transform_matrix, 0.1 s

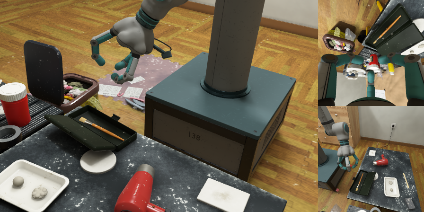R 510 -174 175, 26 -48 -84, 96 7 25, 46, tips 0 -33 160, 28 17 161, -29 16 161. Camera 1158 397 622, -71 -44 -55, -55 84 4
matrix: 0.060 0.965 0.256 0.510 0.875 0.073 -0.479 -0.174 -0.481 0.253 -0.840 0.175; gripper: 0.046; thumb: 0.000 -0.033 0.160; index: 0.028 0.017 0.161; middle: -0.029 0.016 0.161

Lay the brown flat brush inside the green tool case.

done
